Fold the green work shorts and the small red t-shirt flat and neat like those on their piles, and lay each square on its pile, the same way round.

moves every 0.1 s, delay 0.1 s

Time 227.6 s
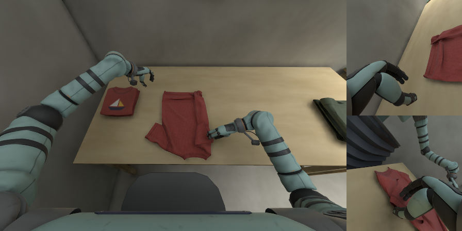C557 R551633304464593498407464494025t512520604i518559605m504558605e606610240 L469606372509599511436514424034t513484605i518437606m503437605e404574293 E500550

hold
hold
Rt500498501
Rt500497501
Rt500503501i500496500m500495500
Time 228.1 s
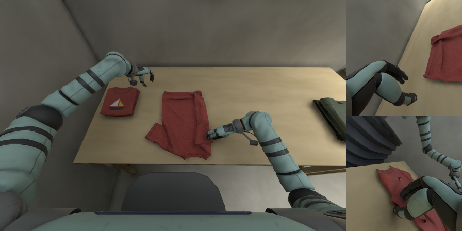C557 R551635304466594498406466494024t513522604i518559605m504558605e606611241 L469606372509599511436514424034t513484605i518437606m503437605e405574293 E500550

hold
R499503499t500503500i500496500m500495500
Rt500504500i500496500m500495500
Ri500496500m500495500
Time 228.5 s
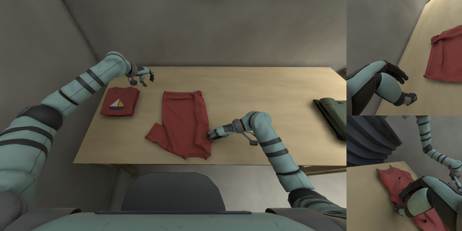C557 R550635304466594498406466494015t513526604i518555605m504553605e606611241 L469606372509599511436514425034t513484605i518437606m503437605e405574293 E500550

Rt500503500i500496500m500495500
Rt500503500i500495500m500495500
Rt500503500i500495500m500495500
Rt500503500i500495500m499494500
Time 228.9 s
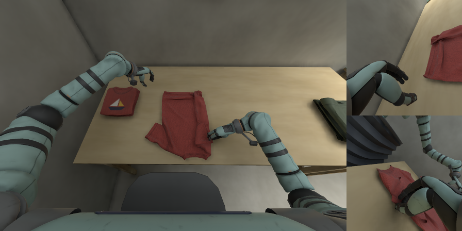C557 R550635304466594498406466494006t513530604i518549605m504547606e606611240 L469606372509599511436514425034t513484605i518437606m503437605e404574293 E500550

Rt500503500i500495500m499494499
Rt500503500i500495500m500494499
Rt500504500i500494499m500495499
Rt500505500i500494499
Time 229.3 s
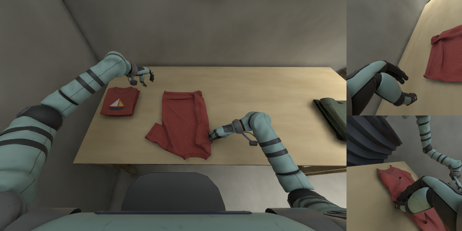C557 R550635304465594498406465494000t513532605i518545606m503541605e606611240 L469606372509599511436514425034t513484605i518437606m503437605e405574293 E500550

Rt500506500i500494498m500497500
Rt501514495i498490496m501495498
Rt503528486i497481491m502490494
Rt505537478i496475486m502487492
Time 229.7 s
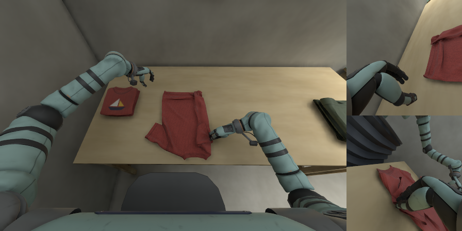C557 R550635304466594498406465494000t512534605i518542605m503539606e606611240 L469606372509599511436514424034t513484605i518437606m503437605e404574293 E500550

hold
Rt506529481
R500501499t506529481
hold
R499501499t506528482
hold
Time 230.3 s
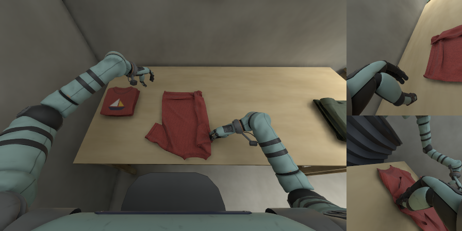C557 R550636304465594498406465494000t511542602i518537604m503537605e606611240 L469606372509599511436514425034t513484605i518437606m503437605e405574293 E500550

R499501499
hold
R499502499
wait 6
R499497499500500499500
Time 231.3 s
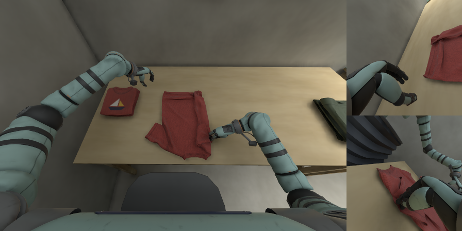C557 R550636304466594498406465494000t511542602i518537604m503536604e605611240 L469606372509599511436514425034t513484605i518437606m503437605e405574293 E500550

R498491499500500497500
R495485500500500496500
R493482500500500495500
R490481500501500493500e504494513
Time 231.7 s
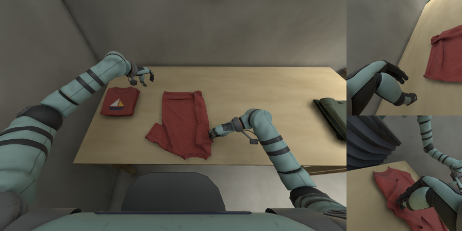C557 R549631304470595498405470494000t511543602i518537604m503536604e607610242 L469606372509599511436514425034t513484605i518437606m503437605e404574293 E500550

R487482500501500491500e503494517
R485484500500500491500t501494502i500504501m500506501
R484486501500500491500
R486490501501500492500
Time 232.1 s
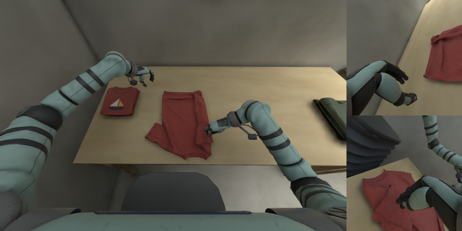C557 R543623305484599499402484494000t512542602i518540605m503538605e609606250 L469606372509599511436514424034t513484605i518437606m503437605e404574293 E500550

R489493501501500494500t504519490i497484492m501495496
R494496500t503517491i498484493m500495497
Rt501510494i499490496m500497498
Rt500500499i500498499m499500500
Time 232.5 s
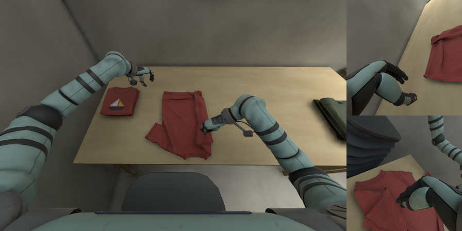C557 R539621305491600500401491494000t511543602i518540605m503539604e609603257 L469606372509599511436514425034t513484605i518437606m503437605e405574293 E500550

Rt500495500i501501500m500502501
Rt499494501i499503501
Rt499496501i500501501
R500501500500503500500t499488502i501507502m500509502
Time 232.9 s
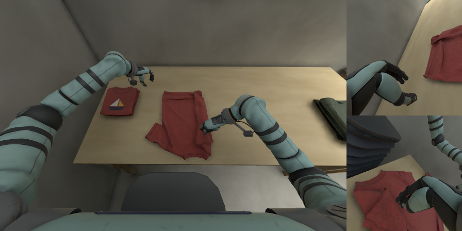C557 R539621305491600500401491494000t512542601i520542605m503539604e609604257 L469606372509599511436514424034t513484605i518437606m503437605e404574293 E500550

R501501500500507499500t498474503i502520504m499518503
R501500500499510499500t498468502i502527502m498529503
R501500501499513499500t500475500i501523501m500522500
R502501502500515499500i499516499m501514499e497506490
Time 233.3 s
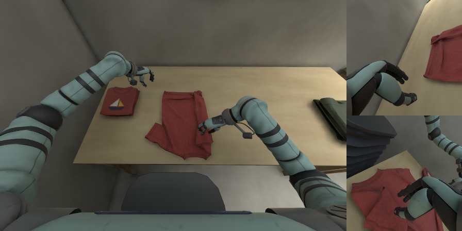C557 R540621306492600500400492506031t510517604i521560609m501561607e609604255 L469606372509599511436514425034t513484605i518437606m503437605e404574293 E500550

R502501502500516499500t501494500i498511498
R502501501499516499500t501498501i498508498
R502501501499516499500i499506498
R502502502500516499500i499504498
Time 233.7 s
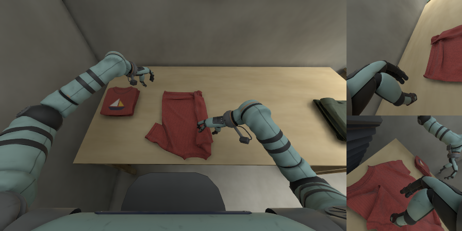C557 R541621307494600500405494530049t511508604i519569609m503570606e609606251 L469606372509599511436514425034t513484605i518437606m503437605e404574293 E500550

R502502502500516499500e494507492
R502502502500516498500t501501500i499502497m501500499
R502502502500516498500i500498498
R502502502499515499500
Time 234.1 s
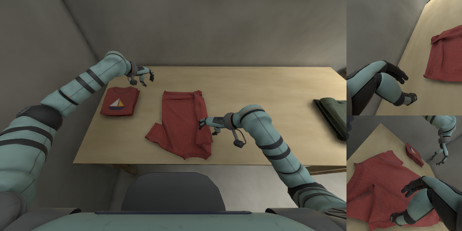C557 R542622308496600501415496553050t512508604i518572606m503570605e607608247 L469606372509599511436514425034t513484605i518437606m503437605e404574293 E500550

R502503502499515499500
R502503502500516499500t501501501e491508493
R502503501500516499500
R503504502499516498500
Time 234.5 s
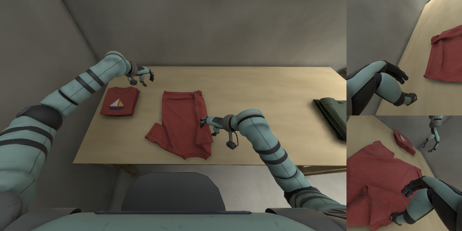C557 R543623310498600501431498572048t513509604i518570606m504570605e605611245 L469606372509599511436514425034t513484605i518437606m503437605e404574293 E500550

R503504502499516498500
R503505502500516499500
R503507502500516500500
R503509503500516500500e484510491
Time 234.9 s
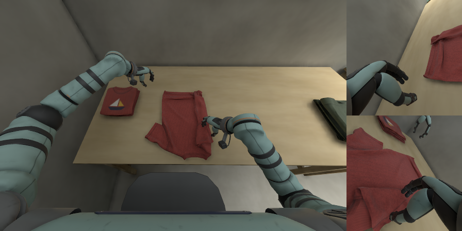C557 R544625311499600500451500587048t513509605i518569606m504570605e601614243 L469606372509599511436514424034t513484605i518437606m503437605e404574293 E500550

R503511502500515500500
R501513500500510500500
R500514500501506499500
R500514499
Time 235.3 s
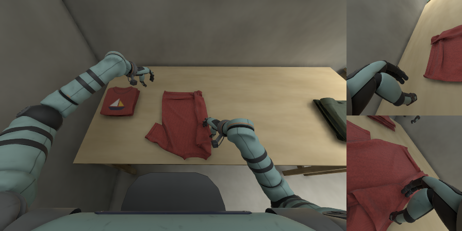C557 R545630312499600500468500595048t513509605i518569606m504570605e595617238 L469606372509599511436514425034t513484605i518437606m503437605e405574293 E500550

R500511499
R500506499
hold
hold
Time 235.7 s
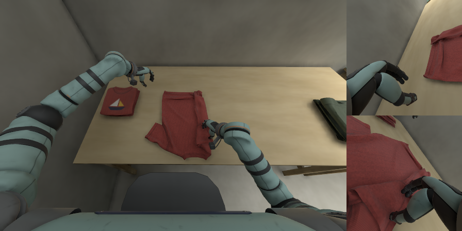C557 R545634312500600500469500595048t513509605i518569606m504570605e595618236 L469606372509599511436514425034t513484605i518437606m503437605e405574293 E500550

hold
Rt500504500i500495500m500495500
hold
Ri500495500m500495500
Rt500504500i500495500m500495500
Rt500504500i500494500m500495500
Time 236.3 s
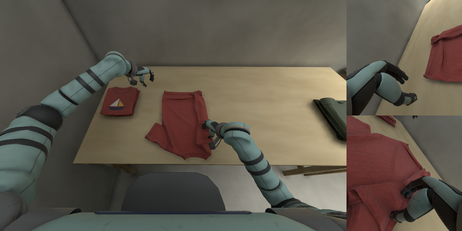C557 R545634312500600500469500595040t513512605i518565606m504566605e595618236 L469606372509599511436514425034t513484605i518437606m503437605e405574293 E500550

Rt500504500i500494500m500495500
Rt500505500i500494500m500495500
Rt500505499i500494499m500495500
Rt500506499i500494499m500495500
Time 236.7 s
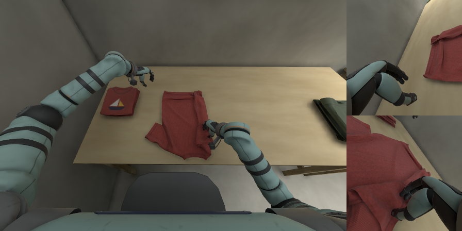C557 R545634312500600500469500595030t513517605i518558606m504560605e595618236 L469606372509599511436514425034t513484605i518437606m503437605e405574293 E500550

Ri500494500m500495500
Rt499504500m500495500
Ri500496500m500495500
Rt500503500i500494500m500495500
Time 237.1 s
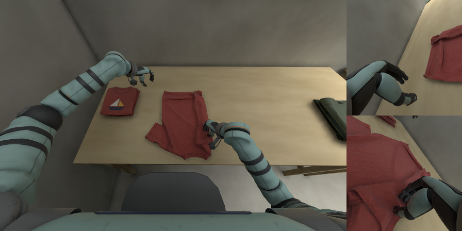C557 R545634312500600500469500595018t513522604i518552605m504554605e595618236 L469606372509599511436514425034t513484605i518437606m503437605e405574293 E500550

Rt500504500m500495500
Rt500504500i500495500m500495500
Rt500504500i500494499m500495500
Rt500504500i500494499m500495500
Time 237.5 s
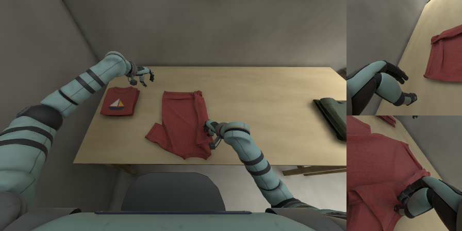C557 R545634312500600500469500595008t513526604i518546606m504548605e595618236 L469606372509599511436514425034t513484605i518437606m503437605e405574293 E500550

Rt500504500i500495499m500495500
Rt500505500i499496499m500495500
Rt500505500i499496499m500495500
Rt500506500m500496500
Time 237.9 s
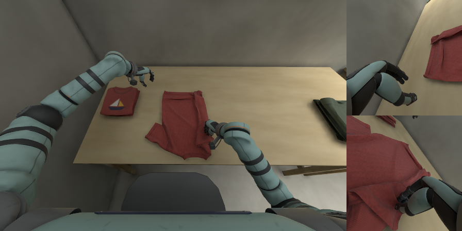C557 R545634312500600500469500595000t513530605i518542605m504542606e595618236 L469606372509599511436514425034t513484605i518437606m503437605e405574293 E500550

Rt500507499
Rt501510497i499494498m500496498
Rt502524490i498485493m501491495
Rt504535481i497477487m501487492
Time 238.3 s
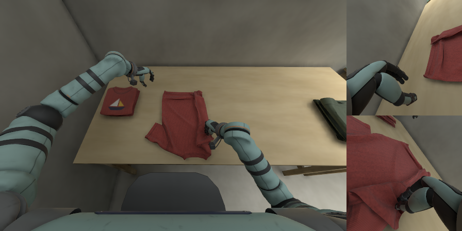C557 R545634312500600500469500595000t513531606i518542605m503540607e595618236 L469606372509599511436514425034t513484605i518437606m503437605e405574293 E500550

Rt505537478i497475485m502487491
hold
hold
hold
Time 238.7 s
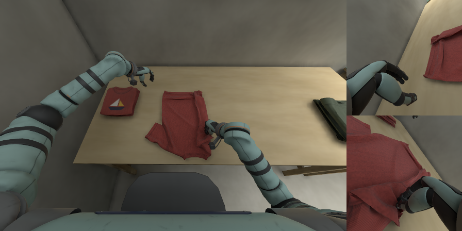C557 R545634312500600500469500595000t513533605i518541605m503539605e595618236 L469606372509599511436514425034t513484605i518437606m503437605e405574293 E500550

Rt505535479
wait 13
R499496500500500499500
R498492500500500498500
R496489500500500497500
R493486500500500496500
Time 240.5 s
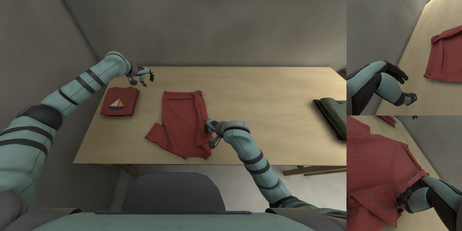C557 R545632312502600500469501595000t513534605i518541605m503539605e594618237 L469606372509599511436514425034t513484605i518437606m503437605e404574293 E500550

R491486500500500495500
R491487500500500494500
R491490500500500494500
R492494500500500495500
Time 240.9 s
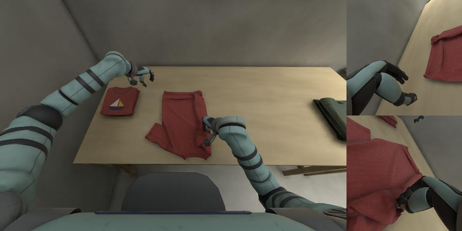C557 R541626312510599500469503595000t513534605i518541605m503539605e588620244 L469606372509599511436514424034t513484605i518437606m503437605e405574293 E500550

R496497500
hold
hold
hold
R496498499500500498500
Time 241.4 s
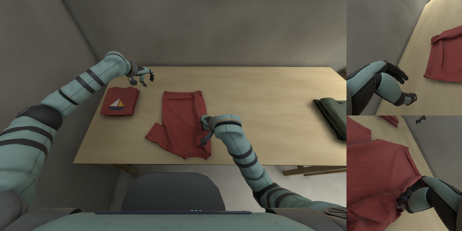C557 R540625313513599500470504595000t513534605i518541605m503539605e584620247 L469606372509599511436514425034t513484605i518437606m503437605e405574293 E500550

R491496500500499495500
R487494500500498493500
R483494500499498491500
R481497500499498490500e476500517
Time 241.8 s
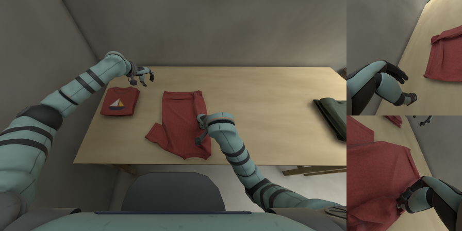C557 R536622313522598500468507595000t513534604i518540605m503539605e579621250 L469606372509599511436514424034t513484605i518437606m503437605e405574293 E500550

R479500500500498489500i497477486e479498516
R479504501499498488500e476498512
R479507500499498488500
R480509499499498488500
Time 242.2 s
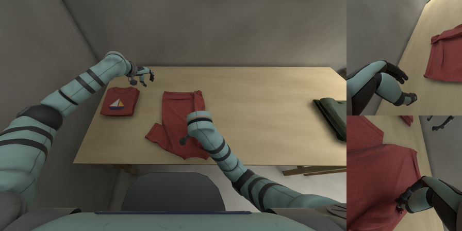C557 R527623314539592499467514593000t512535604i518539605m503539605e568621256 L469606372509599511436514424034t513484605i518437606m503437605e405574293 E500550

R482510499499498489500
R485513499499498490500
R488514499499498492500
R491512498499498494500
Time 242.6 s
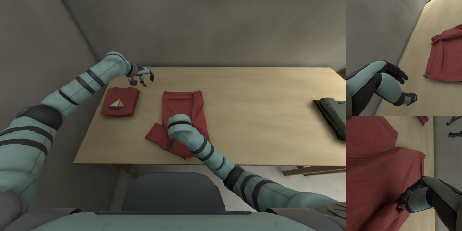C557 R520628314554584499468521592000t512536604i518539605m503539605e560620259 L469606372509599511436514424034t513484605i518437606m503437605e405574293 E500550

R494510498500498496500
R497506499500499498500
hold
hold
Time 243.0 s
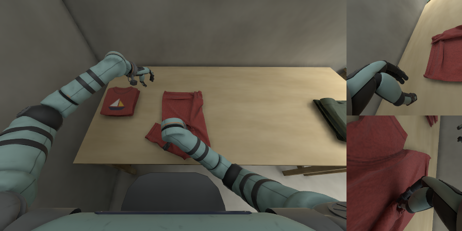C557 R517631313559581500467524591000t512536604i518539605m503539606e558619260 L469606372509599511436514425034t513484605i518437606m503437605e405574293 E500550

hold
R501500499
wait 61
R500501499501501501500t506531482i497478487
R500502499501501502500t505522488i498486492m501493494
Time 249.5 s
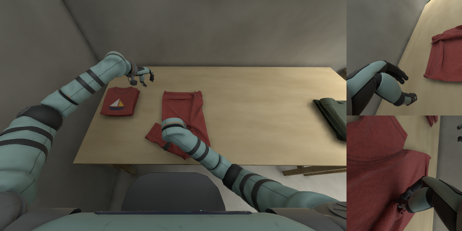C557 R518631313558581500467524591000t511536604i518539604m503540606e558619260 L469606372509599511436514425034t513484605i518437606m503437605e405574293 E500550

R501502499501501503500t502499498i500507500m500513500
R501502499501501504500t501476502i501527502m500523500
R501502499501501503500t502471501i501527501m499525499
R501502500501502503500t502472501i499524500m500517499
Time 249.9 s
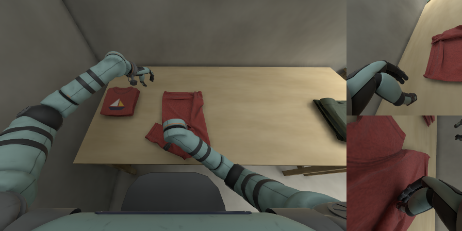C557 R518632313554584500468521592016t512526604i518554606m504556606e560620260 L469606372509599511436514425034t513484605i518437606m503437605e405574293 E500550

Rt501487499i499512499m500511499
R500500499i499505499
hold
hold
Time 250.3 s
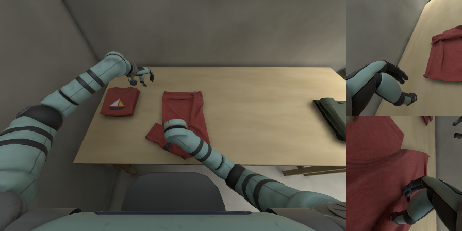C557 R518633313553585500469520593051t513508604i518571605m504571605e561620260 L469606372509599511436514425034t513484605i518437606m503437605e405574293 E500550

hold
Rt500501500
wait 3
R501495499500500503500e503499503
R501489499500500507500
R502485499500500510500
R502484498500500512500
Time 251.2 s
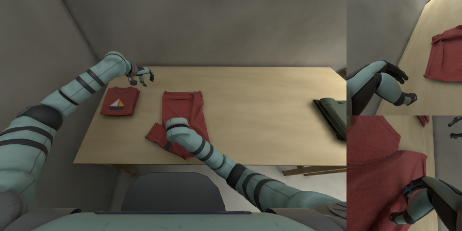C557 R518630313548588500468518593050t513508604i518571605m504571605e562619260 L469606372509599511436514425034t513484605i518437606m503437605e405574293 E500550

R504485498500499514500
R507487498500499515500
R512489499500499515500e526498500
R516491498500499515500e534497500
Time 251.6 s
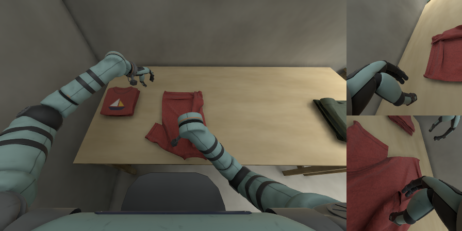C557 R519624313529596500464511593050t513508604i518571605m504571605e566620258 L469606372509599511436514425034t513484605i518437606m503437605e405574293 E500550

R519493498500499514500
R519496498500499513500
R516498498500499511500
R513499498500499508500
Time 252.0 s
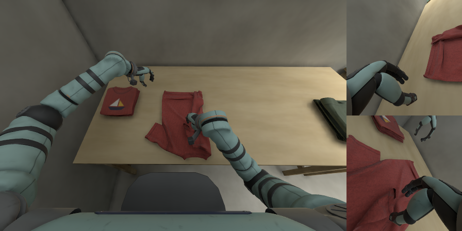C557 R526620312507600500460503592050t513508604i518571605m504571605e580619255 L469606372509599511436514425034t513484605i518437606m503437605e404574293 E500550

R508500499
hold
hold
hold
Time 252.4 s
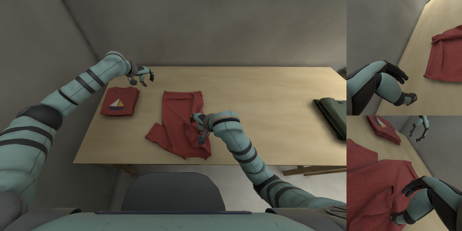C557 R529620312500600500459500591050t513508604i518571605m504571605e586618253 L469606372509599511436514425034t513484605i518437606m503437605e404574293 E500550

R504500499t500506500i500495500m500495500
R509501499500499500500
R512504498500498500500i500495500m500495500
R512507498500498500500t499504500i500495500m500495500
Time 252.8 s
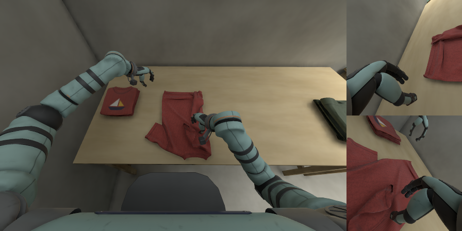C557 R531620312500600500459500591043t513512604i518568605m504568605e587618252 L469606372509599511436514425034t513484605i518437606m503437605e405574293 E500550

R508511498500497500500t499504500i500495500m500495500
R503514497500497500500t500507500i500495500m500498500
R501514496500497500500t500500501i500499500m500498500
R499512496500497500500t501505500i500496500m500497500
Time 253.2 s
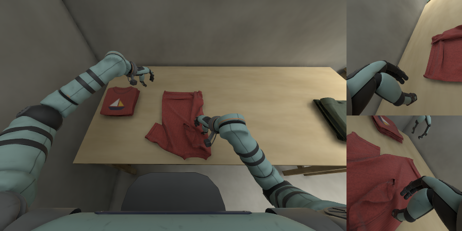C557 R534625312500600500455500589033t513517604i517562605m504563605e592617248 L469606372509599511436514425034t513484605i518437606m503437605e404574293 E500550

R493508496500497500500t500499500i500501500m500499500
R487505495500497500500i500501500
R483503495500497500500
R480502495500496500500
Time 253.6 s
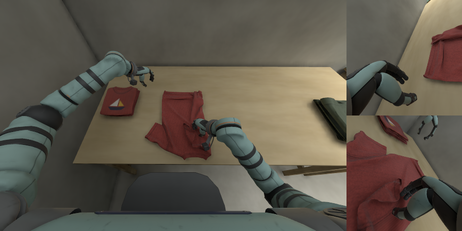C557 R531629310500600500451500587030t513518604i517561605m504561605e592618246 L469606372509599511436514424034t513484605i518437606m503437605e404574293 E500550

R481502495501496500500
R483503495500497500500
R484504494500497501500
R484505494500496501500
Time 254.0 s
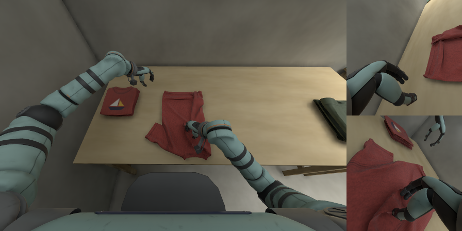C557 R523630308500600500447500585032t513517604i518562605m504561605e587619248 L469606372509599511436514425034t513484605i518437606m503437605e405574293 E500550

R485505494500496500500
R485504494500496500500
R485503494500497500500
R487503494500497500500
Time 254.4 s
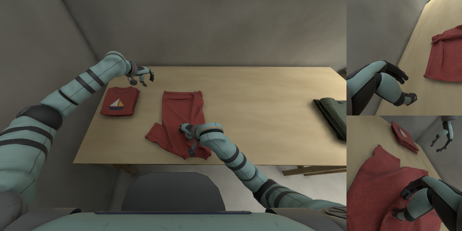C557 R516632306500600500442500581032t513517604i518562605m504561605e584620248 L469606372509599511436514424034t513484605i518437606m503437605e405574293 E500550

R490502495
R492501497500498501500
R496500498
R499500498500500500500
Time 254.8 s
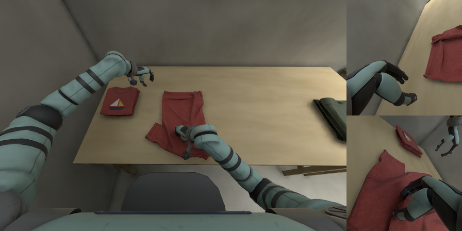C557 R511633304500600500439500579032t513517604i518562605m504561605e581621249 L469606372509599511436514425034t513484605i518437606m503437605e405574293 E500550

hold
hold
R497492500501500501500
R494483501502500502500
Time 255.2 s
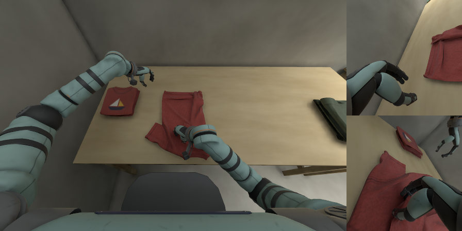C557 R511633304500600500439500579032t513517604i518562605m504561605e581621249 L469606372509599511436514425034t513484605i518437606m503437605e405574293 E500550

R495477504503499502500
R500474509504497503500
R507474520505496504500
R513475531506496504500
